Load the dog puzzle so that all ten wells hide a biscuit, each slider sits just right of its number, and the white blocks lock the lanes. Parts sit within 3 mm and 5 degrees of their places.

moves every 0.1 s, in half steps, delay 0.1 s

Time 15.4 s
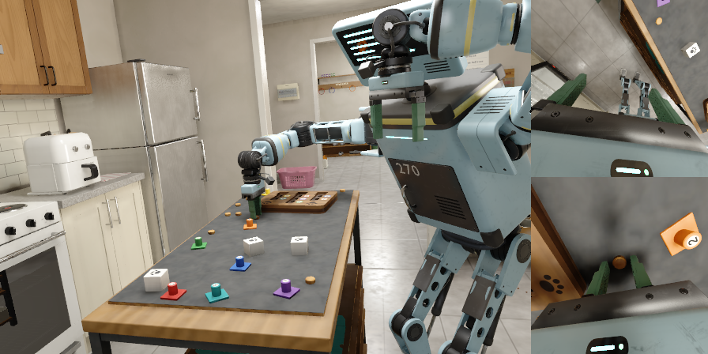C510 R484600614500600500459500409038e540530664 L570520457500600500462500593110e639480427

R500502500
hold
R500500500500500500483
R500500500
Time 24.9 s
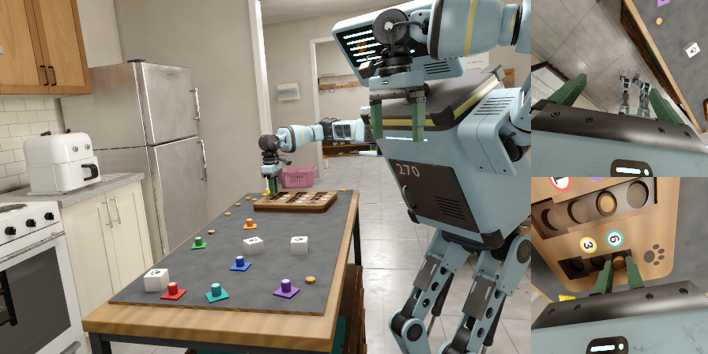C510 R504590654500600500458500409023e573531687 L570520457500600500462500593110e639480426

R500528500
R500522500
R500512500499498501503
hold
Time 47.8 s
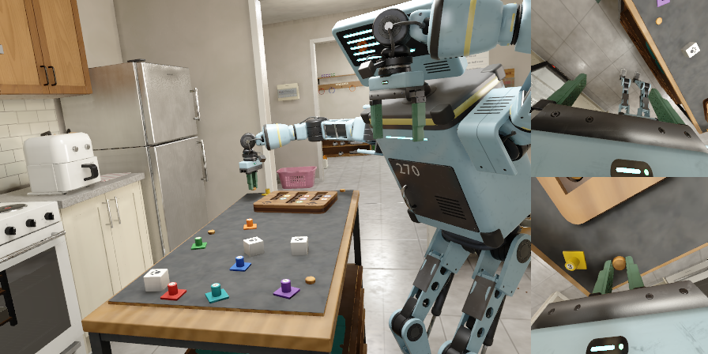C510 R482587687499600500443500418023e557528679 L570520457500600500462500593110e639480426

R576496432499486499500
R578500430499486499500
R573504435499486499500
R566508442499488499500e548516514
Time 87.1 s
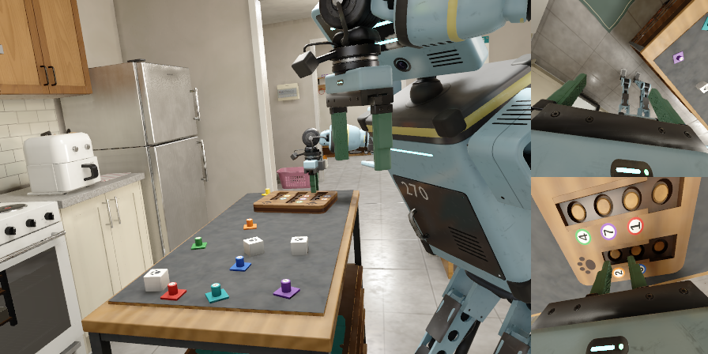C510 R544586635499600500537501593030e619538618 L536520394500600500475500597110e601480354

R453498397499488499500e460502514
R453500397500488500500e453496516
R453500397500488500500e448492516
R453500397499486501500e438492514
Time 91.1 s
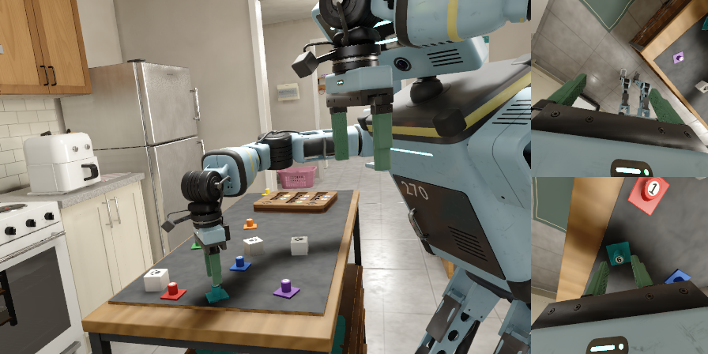C510 R464591463500600500463500593040e507528526 L536520394500600500475500597110e601480354

R500534500
R499520501
hold
hold
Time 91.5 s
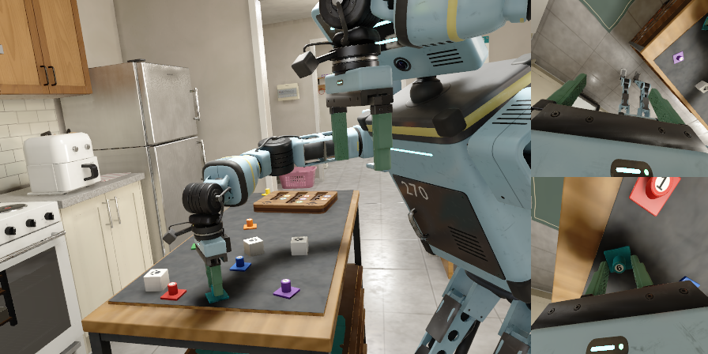C510 R464598463501600500463500593040e507532526 L536520394500600500475500597110e601480354

R500500500500500500474
hold
hold
hold
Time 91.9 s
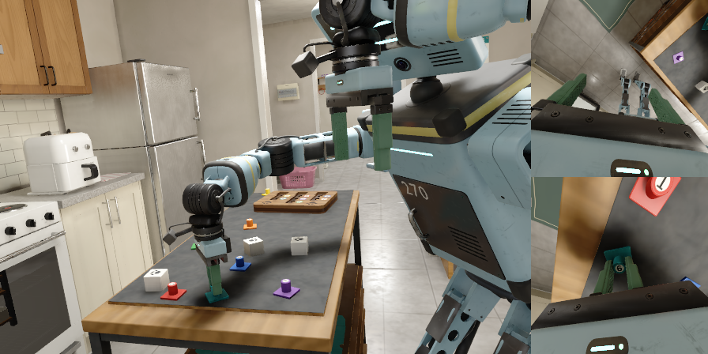C510 R464598463501600500463500593021e507532526 L536520394500600500475500597110e601480354

R500498500
R500494500
R500484500
R503464506499498501500
R503444517500496503500
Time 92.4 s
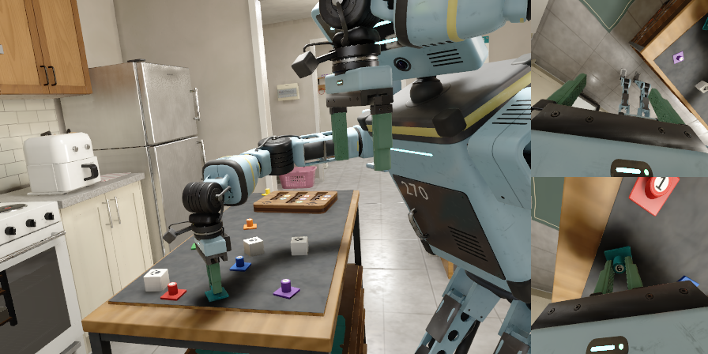C510 R464596463501600500463500593021e507531526 L536520394500600500475500597110e601480354

R509434545501492501500
R517438573501490499500e496454586
R523460596500490500500
R526482607500490500500
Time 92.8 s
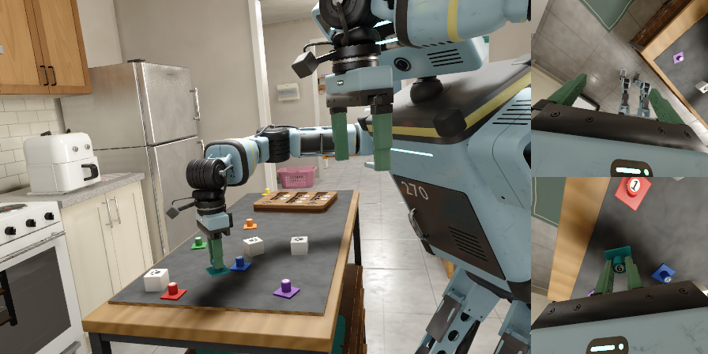C510 R466583472499600500458500591021e506523538 L536520394500600500475500597110e601480354

R526494610501490499500
R526498610501488499500
R526500610501488499500
R526500610500490500500
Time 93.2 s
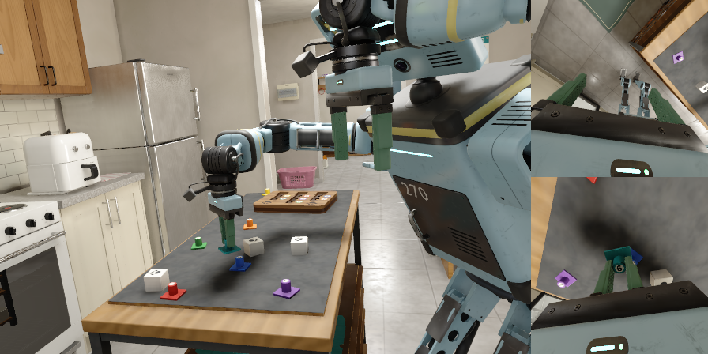C510 R472581495498600500451499587021e509520562 L536520394500600500475500597110e601480354

R526502610500490500500
R524500609503490500500e550496592
R524500609503490500500
R526498607500490500500
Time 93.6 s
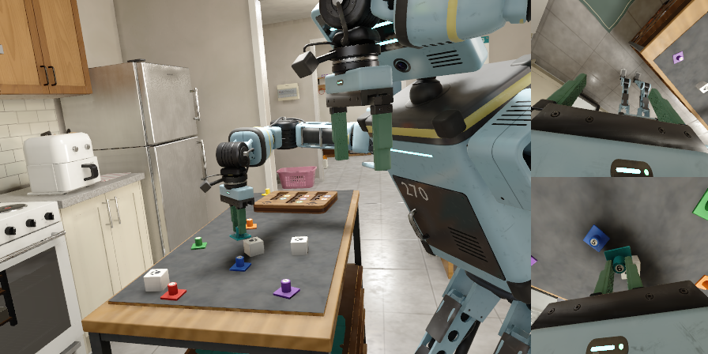C510 R477581519498600500444499583021e519521584 L536520394500600500475500597110e601480354

R526502610500490500500
R524500609501488501500
R524500609503488500500
R524498609501490499500
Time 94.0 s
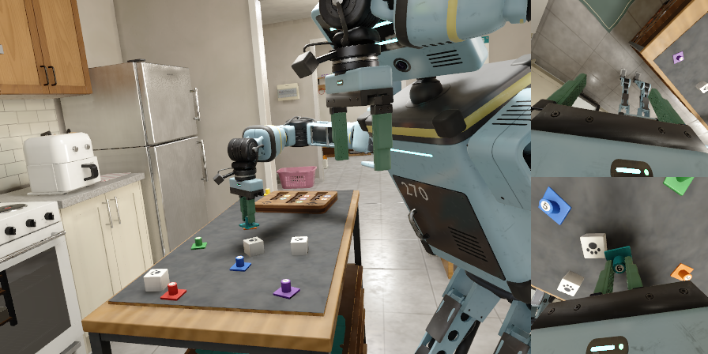C510 R483581543497600500438498578021e533523602 L536520394500600500475500597110e601480354

R524500609500490500500
R526500610501490501500
R526500610503490500500
R524500609503490500500
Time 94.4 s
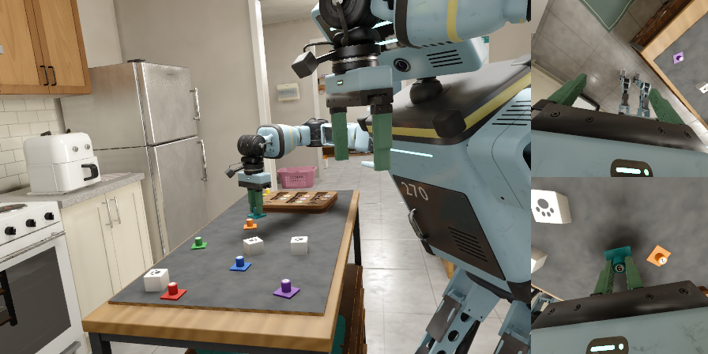C510 R488581566496600500432497573021e550527614 L536520394500600500475500597110e601480354

R524500609501490501500
R524500609501490501500
R524500609500488500500
R524498609501488499500e558518513 Le500500500
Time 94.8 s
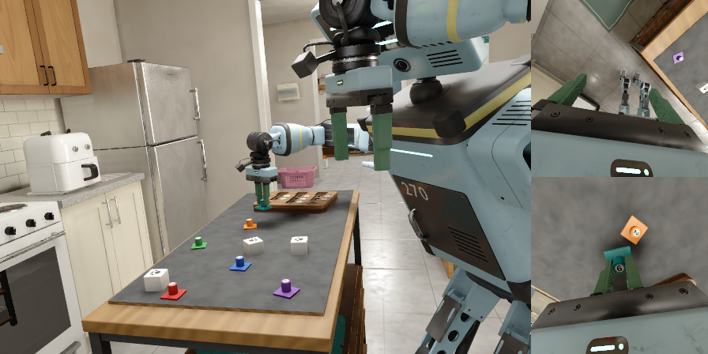C510 R493581587496600501427496568021e566529621 L536520394500600500475500597110e601480354

R524498609503490500500
R524500609501490501500
R526500610501490501500
R526500610501490501500
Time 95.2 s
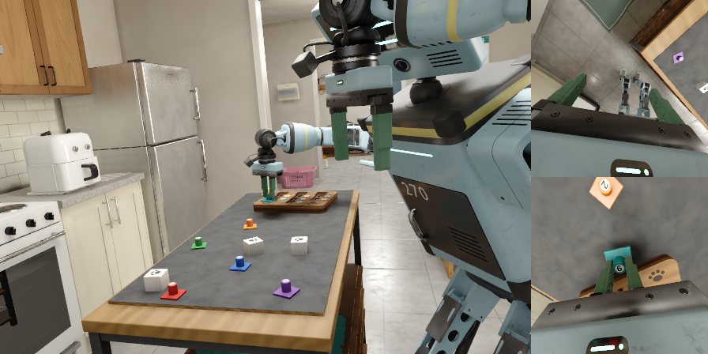C510 R499581614495600501421496561021e578532623 L536520394500600500475500597110e601480354

R524500609503490500500e523508500
R526500607503488500500e514512500
R524500609503488500500
R524500609501490501500
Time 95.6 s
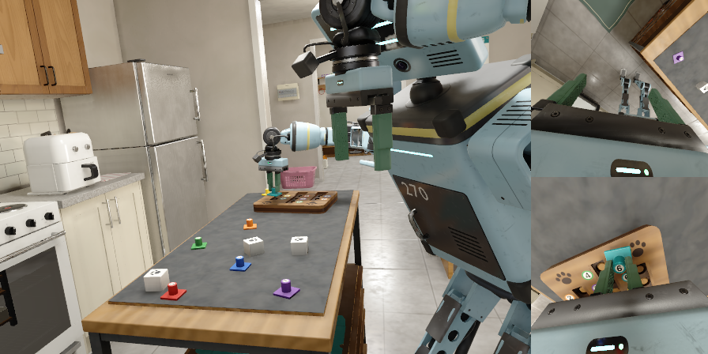C510 R505581637495600501417495555021e583534624 L536520394500600500475500597110e601480354

R524500609501490501500
R524502606503488500500
R521508598503488500500
R517516585503490500500
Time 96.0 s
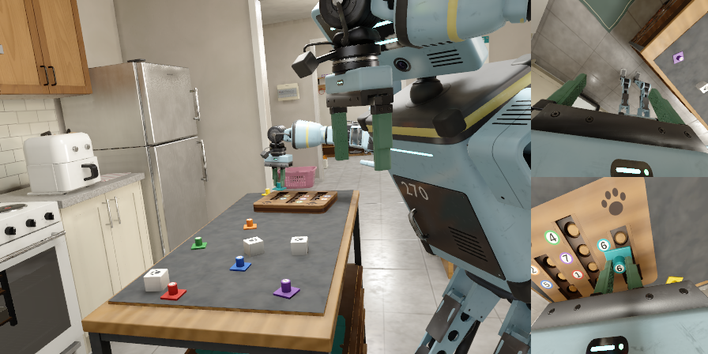C510 R510581661494600501412494548021e581533624 L536520394500600500475500597110e601480354

R511524559503492500500
R506526534503494500500
R501518516
R499506504501498501500
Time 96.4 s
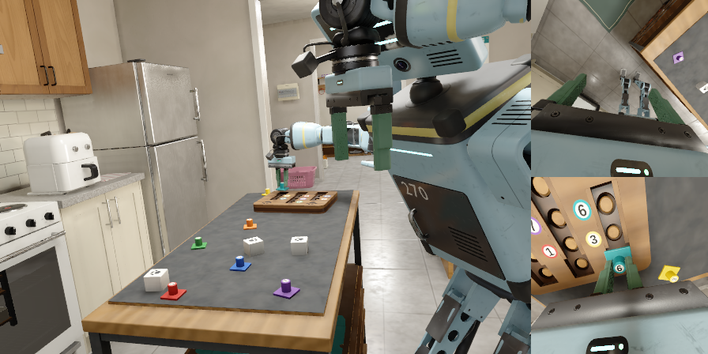C510 R514586674494600502410494543021e575531623 L536520394500600500475500597110e601480354

hold
hold
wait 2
R499500499
R497500497
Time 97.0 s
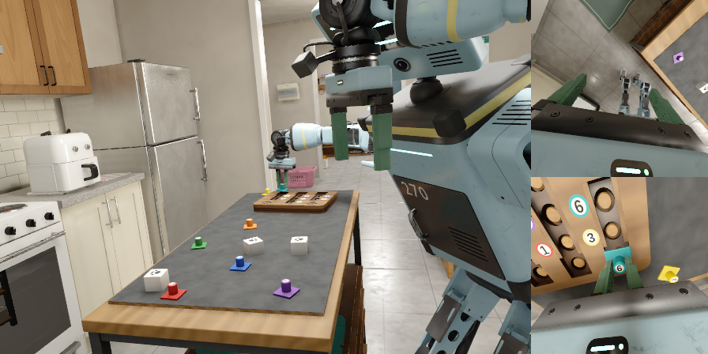C510 R514587675493600502409493542021e575531623 L536520394500600500475500597110e601480354

hold
hold
hold
R500506500
R499510499500498500500e497508497
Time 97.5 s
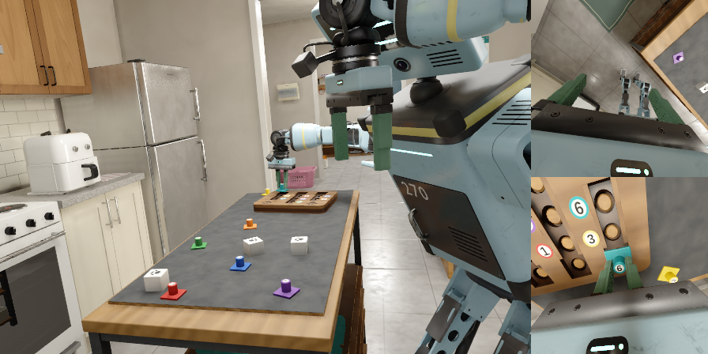C510 R513587674493600502409493542021e575531623 L536520394500600500475500597110e601480354

R499512499
R499510499
R501508499
R501506499499500499500
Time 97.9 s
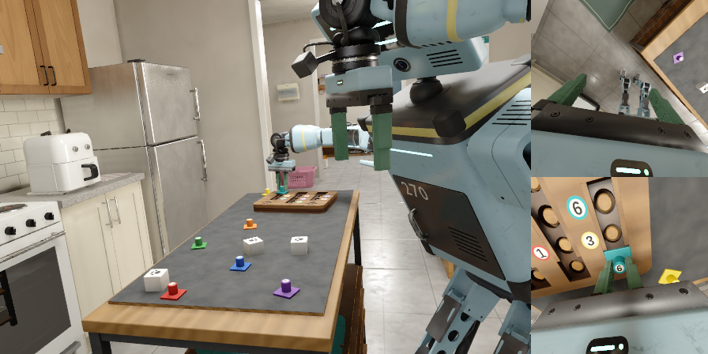C510 R513589674493600502409493541021e575532623 L536520394500600500475500597110e601480354

R503510500499500496500
R500512500497500492500
R499514501497500492500
R497512500497500492500
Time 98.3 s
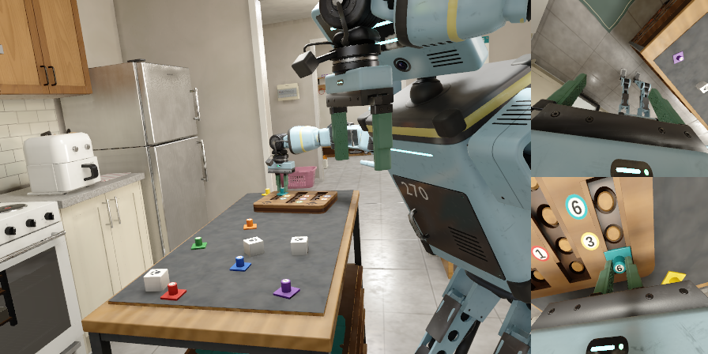C510 R513592674497600501409497541021e573532622 L536520394500600500475500597110e601480354

R499508501
hold
hold
hold
R494502489
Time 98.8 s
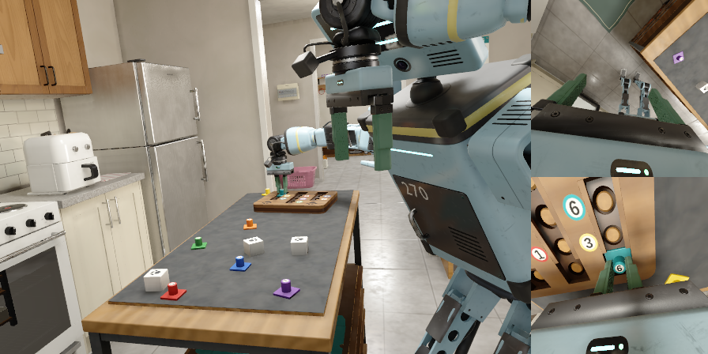C510 R513593674500600500409500541021e568531621 L536520394500600500475500597110e601480354

R489502475
R480502458
R476502448
R473502442
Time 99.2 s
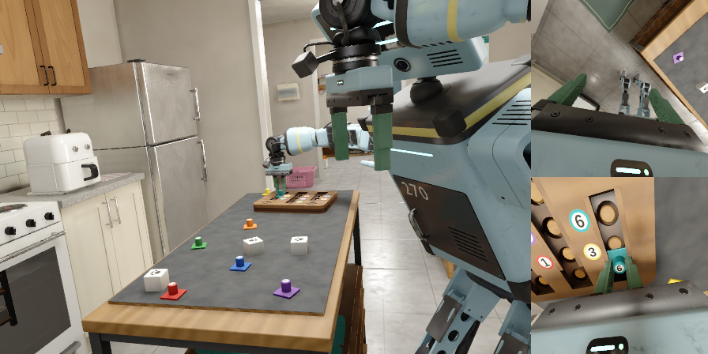C510 R511593671500600500409500541021e571531622 L536520394500600500475500597110e601480354

R473500442
R476500448
R479500456
R487500470
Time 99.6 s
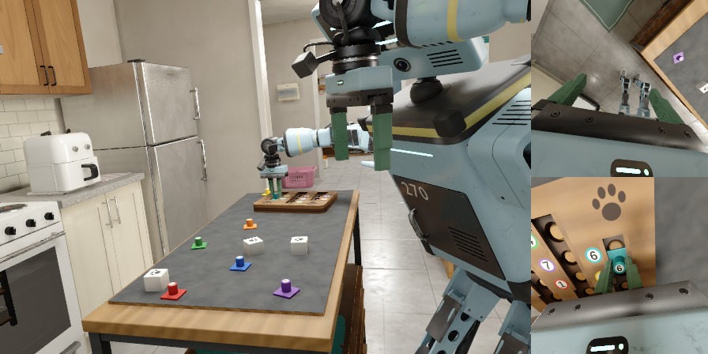C510 R505593657500600500409500541021e573532623 L536520394500600500475500597110e601480354

R491500483
R496502493
R497502497499500501511
hold
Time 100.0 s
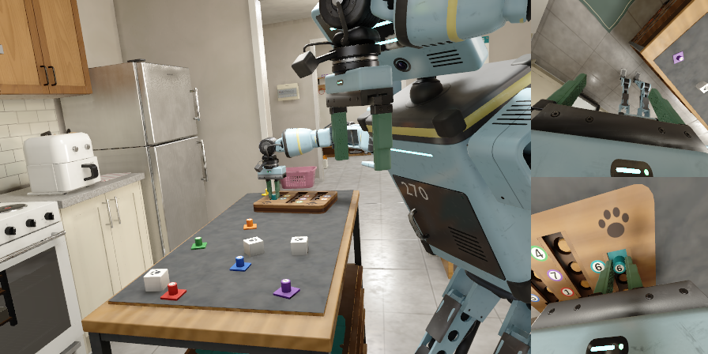C510 R503593653500600500409500541021e573531623 L536520394500600500475500597110e601480354

hold
hold
R500496500
R500478500
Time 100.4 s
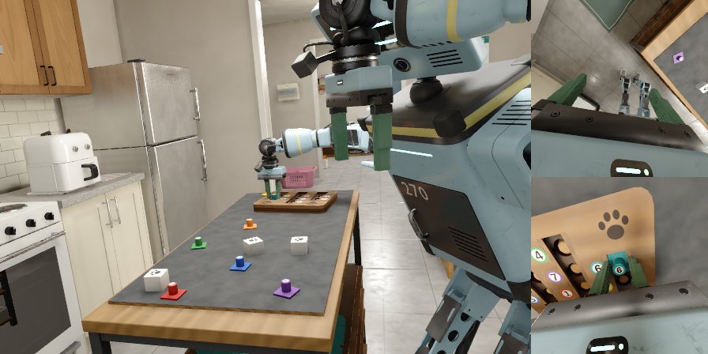C510 R503593653500600500409500541032e573531623 L536520394500600500475500597110e601480354

R500460497
R490456482500506500500
R477464463500514500500
R460476438500520500500
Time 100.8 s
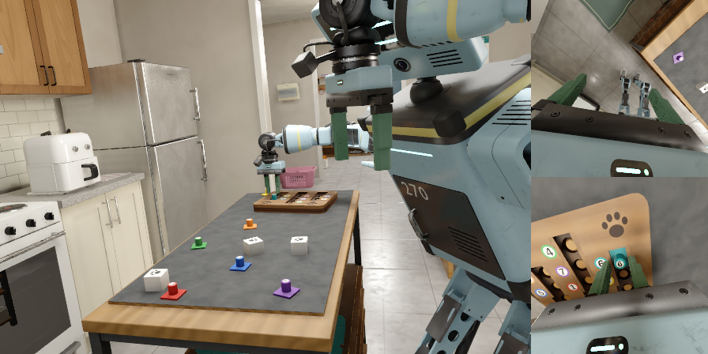C510 R502586652500600499409500543032e574531623 L536520394500600500475500597110e601480354

R449486418500524500508
R443494410500526497500
R445498408499528499500
R445500408500528500500
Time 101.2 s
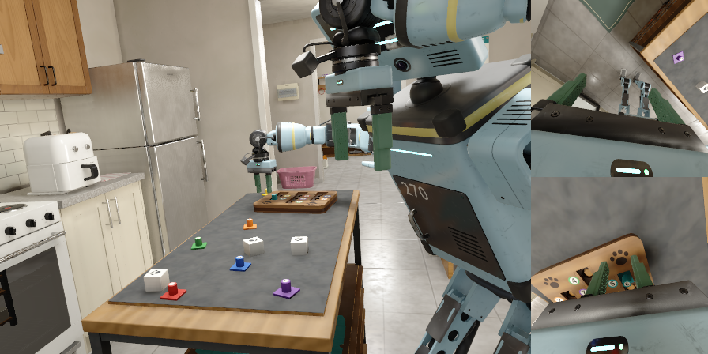C510 R492582636500600500418500557040e568530621 L536520394500600500475500597110e601480354

R443500410501528501500
R443500410500526500500
R443500410499526501500e442488476
R445502408499528501500e441484472 Le503496500
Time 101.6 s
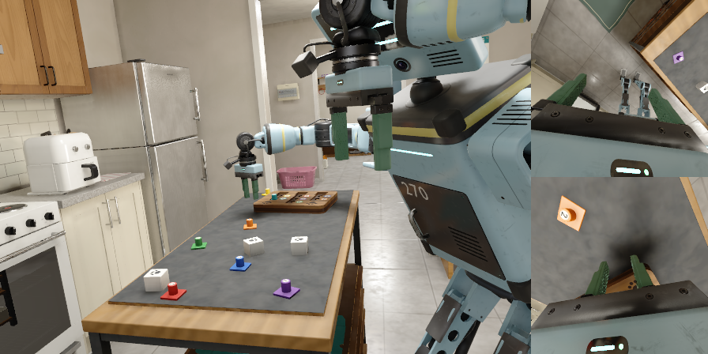C510 R482582618500600500430500571040e557528618 L536520394500600500475500597110e601480354

R445500408500528500500
R443500410500528500500
R443500410500528500500
R445502411500526500500
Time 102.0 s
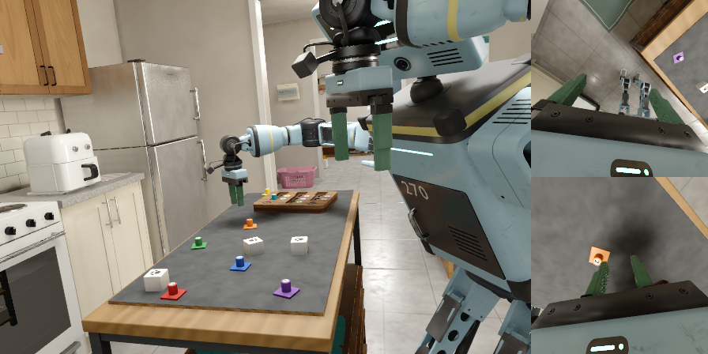C510 R470582599501600500445500584040e543525610 L536520394500600500475500597110e601479354

R445500408499526501500e439486448
R445500408500528503500
R443498410501528501500
R445502411500526500500
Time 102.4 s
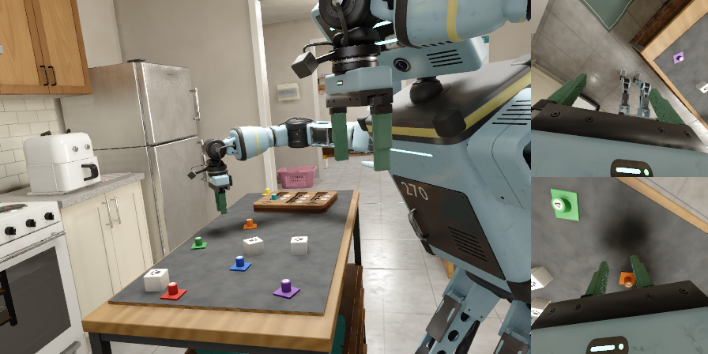C510 R456582577500600500466500594040e529523599 L536520394500600500475500597110e601480355

R445506411500526500500
R449510418500528500500
R456516428500526500500
R470522451501522501500
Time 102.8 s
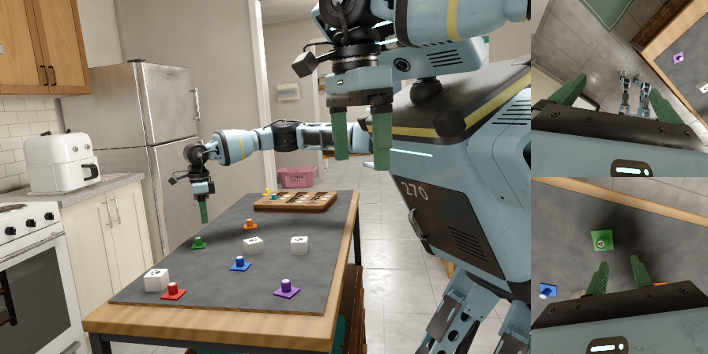C510 R444583558501600500486500599040e517523581 L536520394500600500475500597110e601480355

R483526472500516503500
R493518490499508501500
R499506499500502500500
R500500500
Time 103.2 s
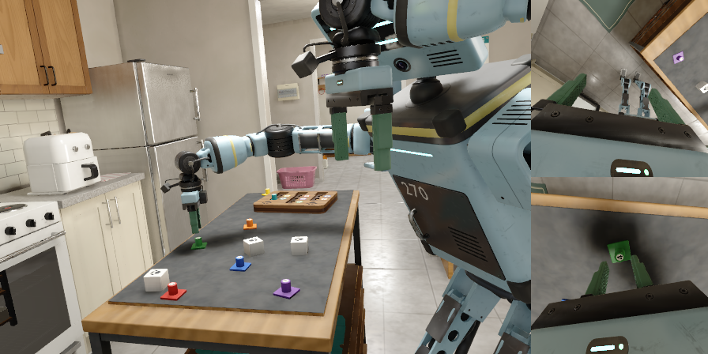C510 R440588550500600500499500600040e513526573 L536520394500600500475500597110e601480355

hold
hold
hold
hold
R501498501
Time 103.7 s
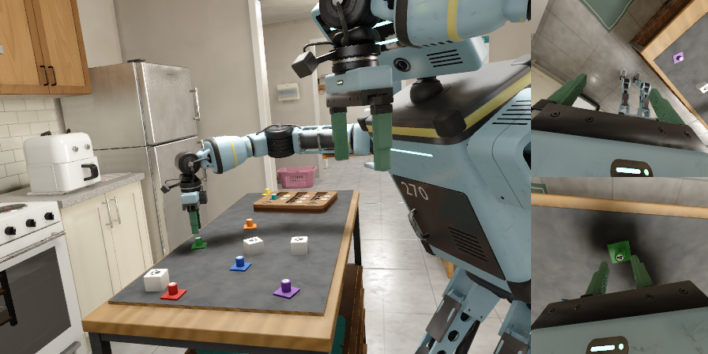C510 R440588550500600500499500600040e513526573 L536520394500600500475500597110e601480355

hold
hold
hold
R499512501500502500500
R500524503
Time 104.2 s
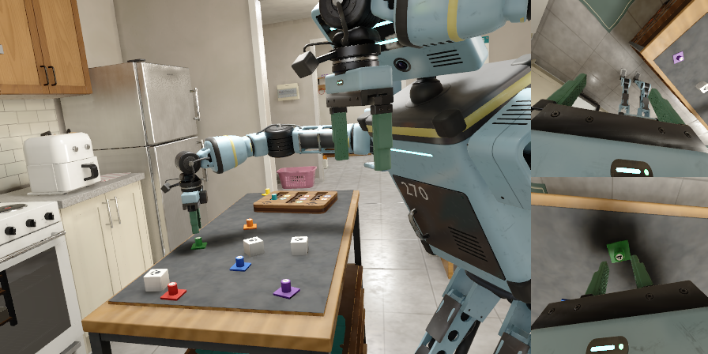C510 R440588550500600500498500600040e513526574 L536520394500600500475500597110e601480355

R501538501
R500542500
R500534500
R500520500
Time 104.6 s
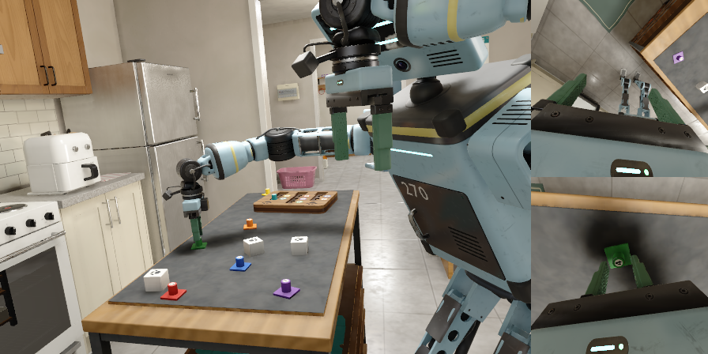C510 R440595551500600500499500600040e512529573 L536520394500600500475500597110e601480354

hold
R500502500
R500500500500500500474
hold
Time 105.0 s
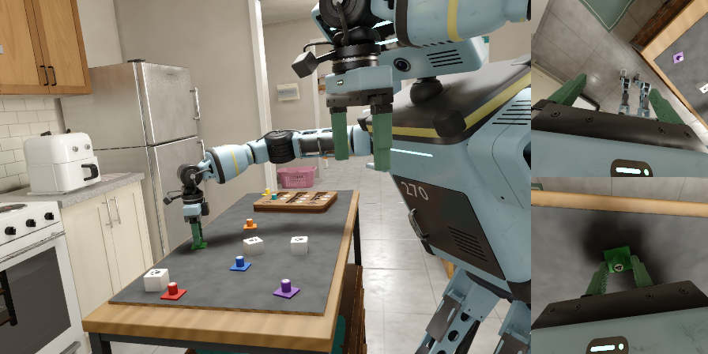C510 R440598551500600500499500600040e512530573 L536520394500600500475500597110e601480355

hold
hold
hold
R500494500
R500484500500500500504
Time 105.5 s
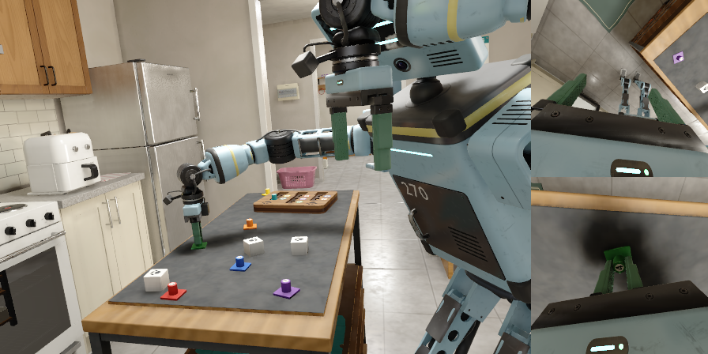C510 R440598551500600500499500600021e512531573 L536520394500600500475500597110e601480355

R503462506499502501500
R513444516500504500500
R534440540500508500500
R552446564500508500500
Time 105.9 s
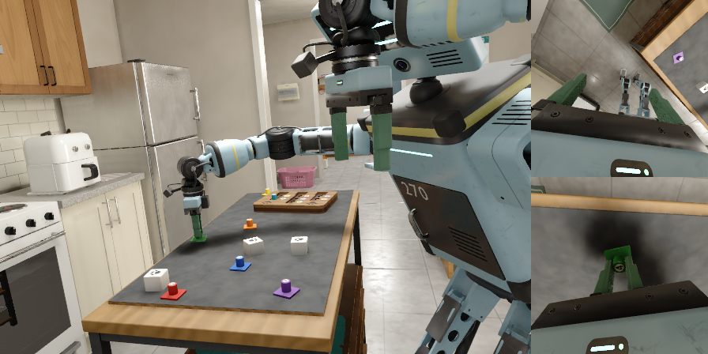C510 R440592552500600500500500600021e514527576 L536520394500600500475500597110e601480354

R565466582499508501500e560476593
R570486586501508501500
R571498587500510500500
R571498587500510500500
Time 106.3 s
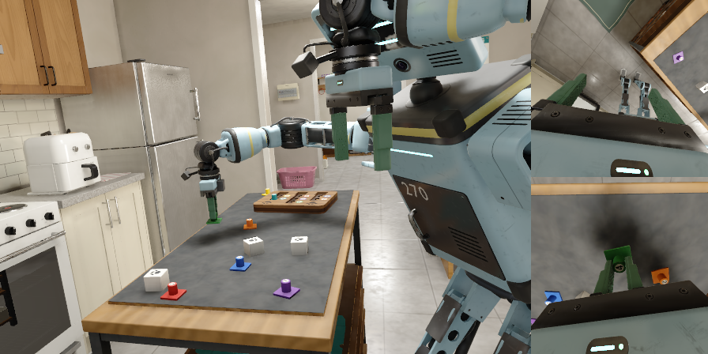C510 R454583568498600500507500600021e526522595 L536520394500600500475500597110e601480354

R571498587500508500500
R571500587501508501500
R571500587501510501500
R571498587500510500500
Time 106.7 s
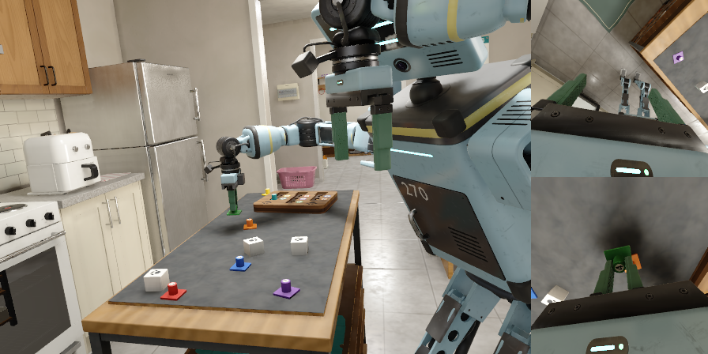C510 R469582587497600501514500599021e544525611 L536520394500600500475500597110e601480354

R571498587500508500500
R571500587500508500500
R571500587501508501500
R571500587501508501500
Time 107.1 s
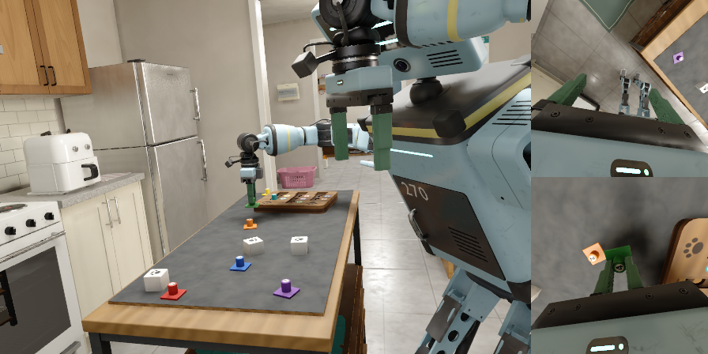C510 R483582604497600501520500598021e562529620 L536520394500600500475500597110e601480354

R571500587500510500500e578524515
R571500587500510500500e575524510
R571500587500508500500e571526505
R571498587501508501500
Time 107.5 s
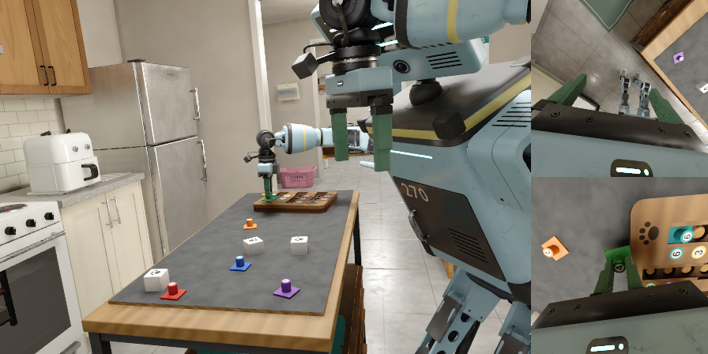C510 R500582625496600501527500596021e579534623 L536520394500600500475500597110e601480355

R571502587500510500500
R571500587501510501500
R571500587501508501500e548512497
R571500587501508501500e541514496
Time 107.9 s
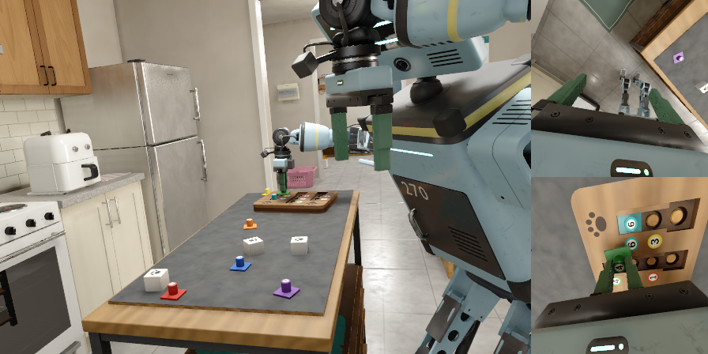C510 R516582644495600502533500594021e592537624 L536520394500600500475500597110e601480354

R564504580499508501500
R555510569500508500500
R540518551501508501500
R526520531501506501500
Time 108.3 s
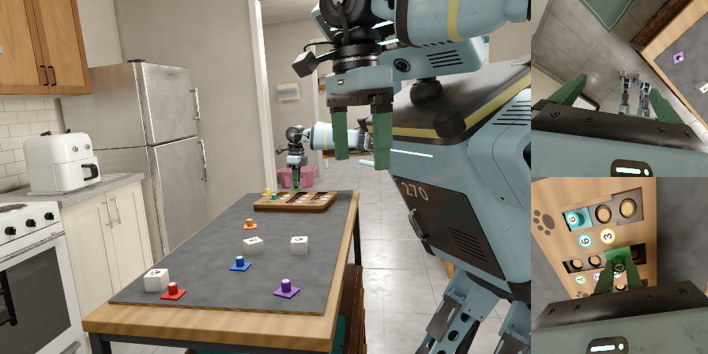C510 R528583659494600501538501592021e600538623 L536520394500600500475500597110e601480355

R511514514
hold
hold
R500500500
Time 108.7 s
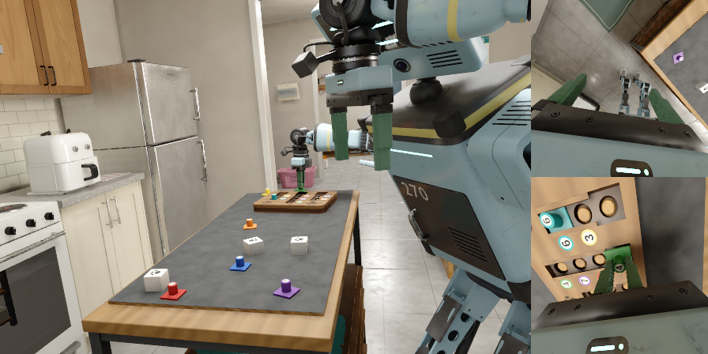C510 R533587665493600502541501591021e601539623 L536520394500600500475500597110e601480355

R500502500
R500506500500502500500
R501512501
R501514501e503510497
R500512500
